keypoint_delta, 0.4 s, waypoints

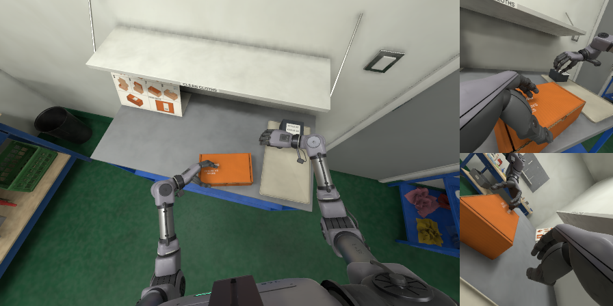R 179 700 323, -38 87 32, -90 -42 9, 25, tips 15 27 124, 22 67 125, 5 68 125, -13 68 122, -33 69 109. L -88 719 162, 76 64 -9, -26 18 -95, 80, tips 15 1 125, 25 -94 126, 5 -95 125, -15 -95 122, -38 -94 107. Base. Head -8 69. Camera 833, 0 93 36, 100 0 0

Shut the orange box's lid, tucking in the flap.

R534492495530499513536501538t500500500i500500500m500500500r499500500l500501500 L498477499495503493501501501t500500500i500500500m500500500r500500500l501504502 B500500500
